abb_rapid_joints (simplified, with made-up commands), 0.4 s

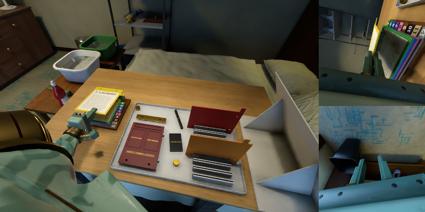R joints -21 18 -15 47 128 28 -72, 23 -442 456, 10 -41 -91, 79 59 -18, 30. L joints -26 -5 49 117 94 -22 28, 288 545 881, 88 47 -12, -11 -5 -99, 2. Torso joints 324. Base. Head 39 46. Camera 134 51 1361, 54 44 -72, 63 -78 0
T_ROB_R: MoveAbsJ [-21.2,18.3,-14.5,46.6,128.4,27.6,-72.0], v10, fine, tool0;
T_ROB_R: g_MoveTo 29.8;
T_ROB_L: MoveAbsJ [-25.6,-5.5,49.4,117.1,93.6,-22.2,27.6], v10, fine, tool0;
T_ROB_L: g_MoveTo 2.1;
Set_torso [323.7];
Set_base [0.0,0.0,0.0];
Set_head [39.0,45.9];

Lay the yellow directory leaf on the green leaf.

T_ROB_L: MoveAbsJ [-24.1,-6.5,49.9,114.4,99.6,-23.4,20.2], v40, fine, tool0;
T_ROB_L: g_MoveTo 0.1;
Set_head [38.9,46.0];
